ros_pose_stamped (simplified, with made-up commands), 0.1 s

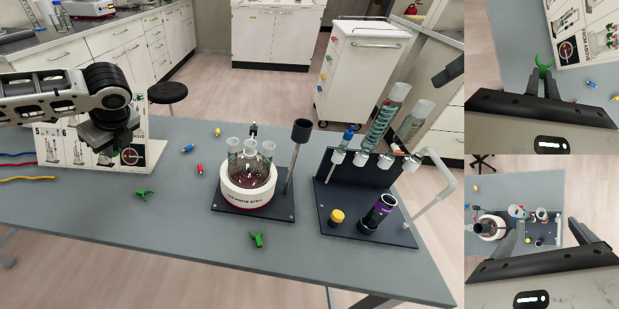R 514 -340 380, 49 9 -87, 18 -98 0, 101. L 460 354 184, 18 44 -88, 92 -38 0, 12. Base. Head 8 42. Camera 122 11 514, 74 10 -67, 14 -99 0
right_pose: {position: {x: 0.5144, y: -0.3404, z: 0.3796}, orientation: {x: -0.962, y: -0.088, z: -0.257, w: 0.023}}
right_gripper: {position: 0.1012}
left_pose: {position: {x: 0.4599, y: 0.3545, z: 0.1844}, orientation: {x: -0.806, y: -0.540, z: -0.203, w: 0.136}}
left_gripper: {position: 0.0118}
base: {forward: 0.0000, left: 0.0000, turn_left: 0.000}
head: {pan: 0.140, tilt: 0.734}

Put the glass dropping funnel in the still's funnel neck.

right_pose: {position: {x: 0.5184, y: -0.3398, z: 0.3706}, orientation: {x: -0.963, y: -0.084, z: -0.257, w: 0.022}}
right_gripper: {position: 0.0612}
left_pose: {position: {x: 0.4600, y: 0.3547, z: 0.1841}, orientation: {x: -0.806, y: -0.540, z: -0.203, w: 0.136}}
left_gripper: {position: 0.0000}
base: {forward: 0.0002, left: -0.0001, turn_left: 0.000}
head: {pan: 0.138, tilt: 0.733}
